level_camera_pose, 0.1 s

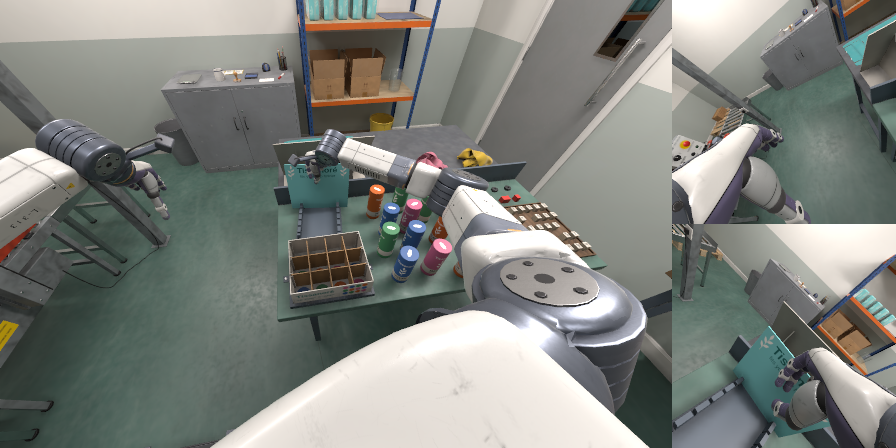R -77 500 646, -5 99 11, -41 -12 90, 16, tips 15 31 124, 24 62 125, 6 63 125, -10 40 66, -21 39 59. L -433 386 408, 0 100 0, 53 0 -85, 96, tips 15 12 123, 21 -106 124, 4 -106 125, -13 -107 122, -28 -104 102. Base. Camera 736, 0 76 65, 100 0 0
R481625411495599511459488590016t500500500i500500500m500500500r500500500l500500500 L392596352500600500553500415096t500500500i500500500m500500500r500500500l500500500 B500500500

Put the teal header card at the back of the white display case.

R481621420497599511475488596016i499501500
